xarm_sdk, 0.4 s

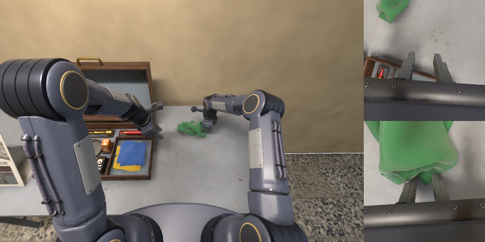R 608 -145 15, 0 0 -100, 97 -24 0, 27. L 466 99 184, 11 -41 -91, -97 -26 0, 32. Base. Head 0 52. Camera 50 0 799, 62 0 -79, 0 -100 0
right.set_servo_cartesian([607.6, -144.8, 14.6, 179.7, 0.1, 76.2])
right.set_gripper_position(206)
left.set_servo_cartesian([465.5, 99.1, 183.9, 179.9, -24.9, -74.8])
left.set_gripper_position(248)
base.move(0.0, 0.0, 0.0)
head.move(0.0, 51.6)

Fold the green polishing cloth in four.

right.set_servo_cartesian([607.5, -144.5, 10.9, 179.6, 0.0, 76.2])
right.set_gripper_position(174)
left.set_servo_cartesian([465.7, 99.1, 183.8, 179.9, -24.9, -74.8])
base.move(-0.1, 0.1, 0.0)
